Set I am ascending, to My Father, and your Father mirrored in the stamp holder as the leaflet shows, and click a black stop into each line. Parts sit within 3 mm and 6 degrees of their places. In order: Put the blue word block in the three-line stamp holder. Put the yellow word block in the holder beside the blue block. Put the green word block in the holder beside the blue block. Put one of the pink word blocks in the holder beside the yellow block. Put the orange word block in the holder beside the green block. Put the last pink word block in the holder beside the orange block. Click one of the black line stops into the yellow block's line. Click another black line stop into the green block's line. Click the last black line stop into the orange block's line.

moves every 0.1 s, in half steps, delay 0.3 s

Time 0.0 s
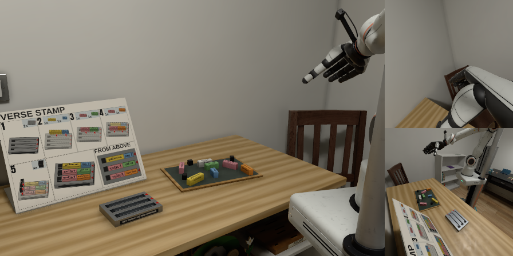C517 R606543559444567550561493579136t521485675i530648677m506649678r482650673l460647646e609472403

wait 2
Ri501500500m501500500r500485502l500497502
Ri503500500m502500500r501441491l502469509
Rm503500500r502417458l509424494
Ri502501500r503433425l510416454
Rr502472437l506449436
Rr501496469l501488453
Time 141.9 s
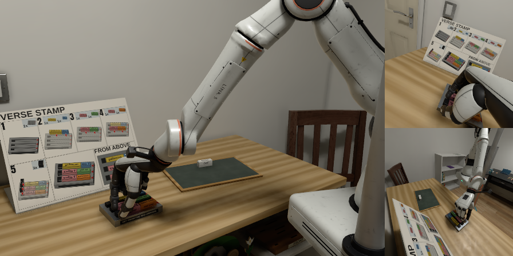C517 R454625473472595488440493580011t521542677i522586677m509562598r486558587l469557578e559486445

R495484495522502487500i498509502
R498482492523502485500t500501500i500501500m500500502r500500502l500500502
R499484494519502485500t500502499i501492498m499500508r500499507l501499506
R495488505t501507498i502487497m499500506r500499505l501499505
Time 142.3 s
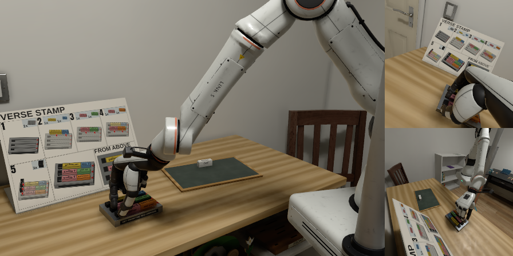C517 R453623473475597493441491580014t521542677i521593679m509562598r486558587l469557578e559486444

R491494516503500497500t500501500i500496499m500501505r500499504l501499503
R488498521t500507499i501493498m500501500r499500500l501500500
R489504517t501515496i503487496m499500496r500500496l501501497
R494508510t502521493i504480493
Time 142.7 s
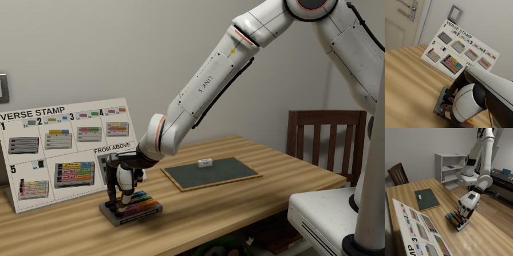C517 R452621474484599506441486579006t522546676i522586677m509561604r486557592l470556584e557487440

R500508502t500494502i499507502m500500502r500500502l500500502
R502504500t499488504m500500503r500500503l500500503
Rm500500503r500500503
Rm500500502l500500501
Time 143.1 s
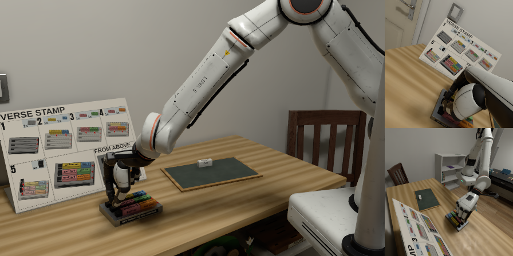C517 R450622477485599506441486579000t522558673i525575674m508562601r486557590l470556581e555488442

Rt499496501i499501501
Rt499496501
R504506499t499496501
R506512499t500495501
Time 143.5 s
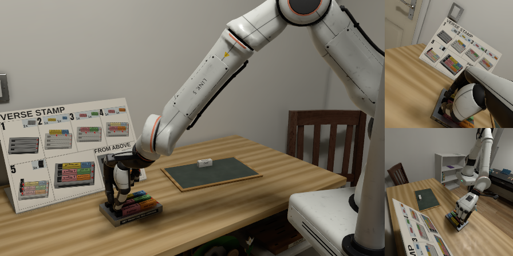C517 R450622477484599506441486579004t522549676i523586678m509562606r486557593l470556585e555489442

R508516500
R508520500t499494501
R506520499t499492502
Rt498491502
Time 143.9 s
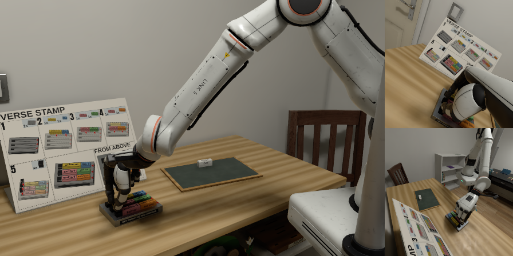C517 R450623477484599506441485579004t522549676i522587678m509562606r486557593l470556585e555489442

R502508502t498489503
R500498500t498488503
R500498500
Rt498490502
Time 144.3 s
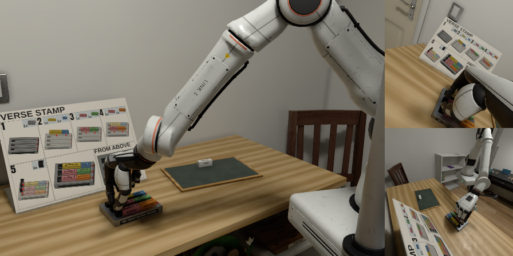C517 R451623477484599506441486579002t522551675i522587678m509562606r486557593l470556585e555489442

R504500499
hold
hold
Rt499496501
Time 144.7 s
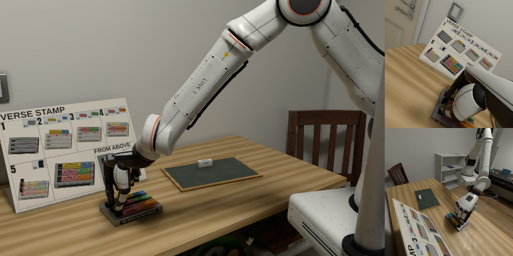C517 R450622477484599506441486579009t521544677i522587678m509562606r486557593l470556585e555489442

Rt499496500
R502498498t499497500
R502492498t499498500
R500480498
R502470500500500502500t501504500
R520466508504500507500t501505499
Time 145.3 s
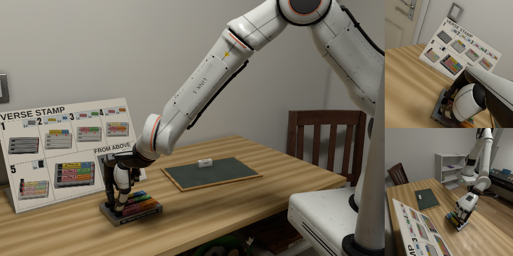C517 R450622477484599506441486579011t521542677i522587678m509562606r486557593l470556585e555488442

R540466516507500513500
R545472517505500515500
R538480514505498513500
R529488510504498507500
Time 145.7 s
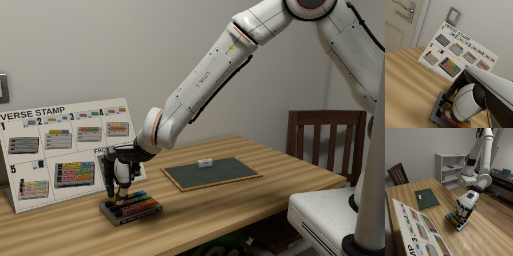C517 R452616478481598508441482579008t521545677i522587678m509562606r486557593l470556585e561483441

R518492506501498504500
R511494504500500502500
hold
hold
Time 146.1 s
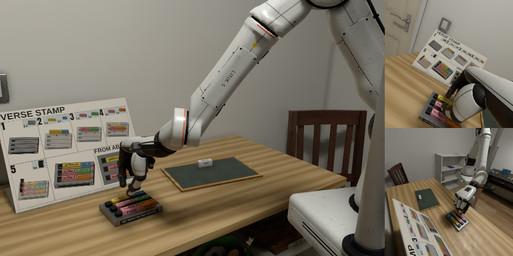C517 R459612481473596511442474577007t521546677i522587678m509562606r486557593l470556585e566480441

hold
R515480484t500495500i499505500
R530460467498502502500t500490500i499511500
R543440452497502503500t500485500i499516500
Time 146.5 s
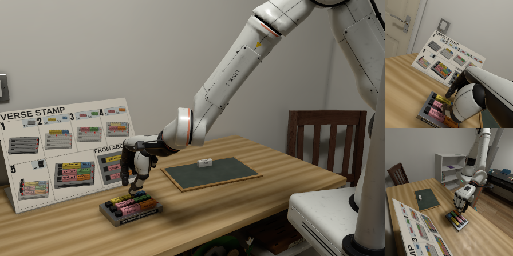C517 R460611481472595511442474577007t521546677i522587678m509562606r486557593l470556585e567480442

R551434442t500483500i499517500
R554430439t501483500i500517500
R553436441t500483500i500517500
R545446451502498498500t500483500i500517500
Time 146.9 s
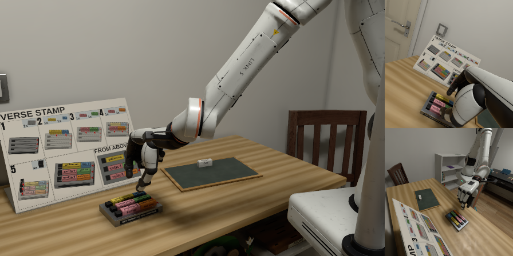C517 R466602473470595510444474578027t521533677i522600678m509562606r486557593l470556585e576475438

R535458464t500483500i500517500
R523472474501498496500t500483500i500516500
R515484484t500483500i500516500
R509492494t500484499i500516498
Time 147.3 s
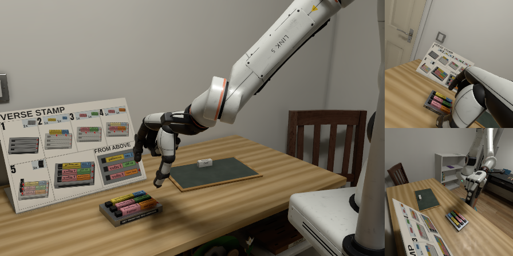C517 R476589461470595512443473578061t521511677i521623679m509562606r486557593l470556585e593468434

R506494499t500488498
Ri500505499
hold
hold
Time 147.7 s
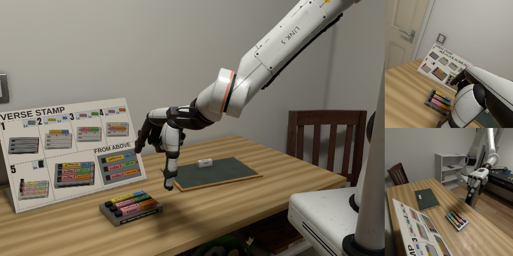C517 R479586458471595512443473577095t521488676i521645677m509562606r486557593l470556585e599467433

hold
hold
hold
hold
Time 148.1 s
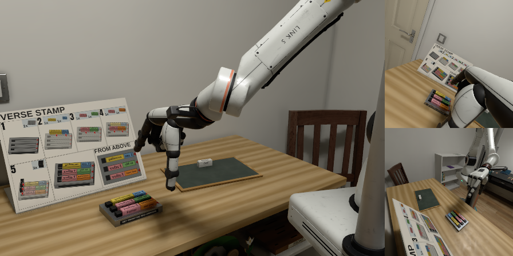C517 R479585458472595512442473577099t521484675i521647677m509562606r486557593l470556585e600467433

hold
hold
hold
hold
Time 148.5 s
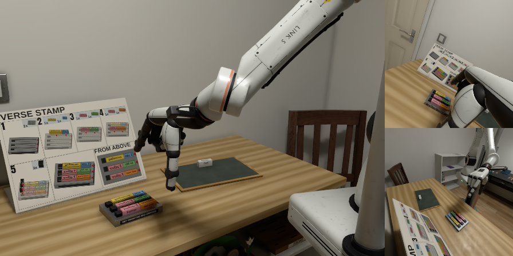C517 R479585458472595512442473577099t521484675i521647677m509562606r486557593l470556585e600467433

done
